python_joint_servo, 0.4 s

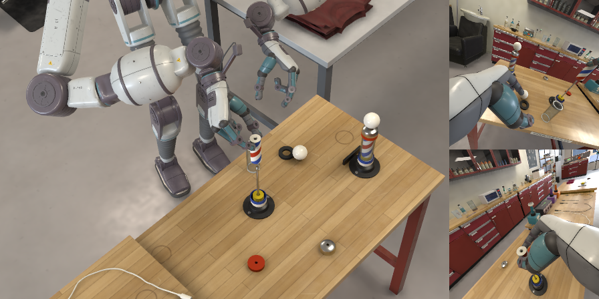R joints 56 38 -51 123 -1 -88 127, 722 -112 277, 61 42 -68, 57 -82 0, 11, tips 21 36 153, 23 78 155, 9 56 78. L joints 88 52 -121 134 159 75 -11, 519 81 144, 43 -64 -64, -83 -56 0, 39, tips 22 -17 154, 21 -98 155, 9 -54 93. Torso joints 485. Base. Camera 1676 -664 1565, -57 28 -77, 51 86 -6
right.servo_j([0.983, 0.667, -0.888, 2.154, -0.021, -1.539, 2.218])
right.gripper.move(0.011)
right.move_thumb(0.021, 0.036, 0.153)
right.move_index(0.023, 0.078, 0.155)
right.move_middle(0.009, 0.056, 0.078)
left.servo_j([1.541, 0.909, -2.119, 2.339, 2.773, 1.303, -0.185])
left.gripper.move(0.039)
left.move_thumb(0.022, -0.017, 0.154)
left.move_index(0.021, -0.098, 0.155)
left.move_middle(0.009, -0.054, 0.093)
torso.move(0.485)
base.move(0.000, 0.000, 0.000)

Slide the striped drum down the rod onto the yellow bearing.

right.servo_j([0.993, 0.620, -0.896, 2.113, -0.068, -1.604, 2.246])
right.gripper.move(0.000)
right.move_thumb(0.023, 0.052, 0.148)
right.move_index(0.026, 0.062, 0.149)
left.servo_j([1.542, 0.910, -2.118, 2.340, 2.774, 1.302, -0.186])
left.move_middle(0.009, -0.055, 0.092)
